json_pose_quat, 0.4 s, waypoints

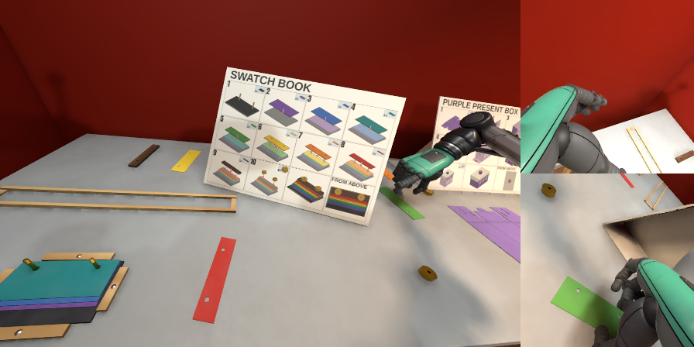R 462 -581 28, -1 0 -100, 7 100 0, 31, tips 16 15 107, 16 78 108, 6 44 74, -10 40 66, -21 40 59. L 340 349 333, 72 -40 -57, -43 -90 9, 96, tips 15 12 123, 21 -106 124, 4 -106 125, -13 -107 122, -28 -104 102. Base. Head -20 14. Camera 257 -32 307, 75 -33 -57, -32 -94 13
{"right": {"position": [0.462, -0.581, 0.028], "rotation": [0.003, -0.037, -0.999, 0.001], "gripper": 0.031, "thumb": [0.016, 0.015, 0.107], "index": [0.016, 0.078, 0.108], "middle": [0.006, 0.044, 0.074], "ring": [-0.010, 0.040, 0.066], "little": [-0.021, 0.040, 0.059]}, "left": {"position": [0.340, 0.349, 0.333], "rotation": [0.141, 0.868, -0.173, 0.444], "gripper": 0.096, "thumb": [0.015, 0.012, 0.123], "index": [0.021, -0.106, 0.124], "middle": [0.004, -0.106, 0.125], "ring": [-0.013, -0.107, 0.122], "little": [-0.028, -0.104, 0.102]}, "base": [0.000, 0.000, 0.000], "head": [-0.350, 0.250]}

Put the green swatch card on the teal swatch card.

{"right": {"position": [0.464, -0.578, -0.002], "rotation": [0.003, -0.032, -0.999, 0.001], "thumb": [0.016, 0.016, 0.107], "index": [0.016, 0.077, 0.108], "little": [-0.022, 0.040, 0.059]}, "head": [-0.348, 0.250]}
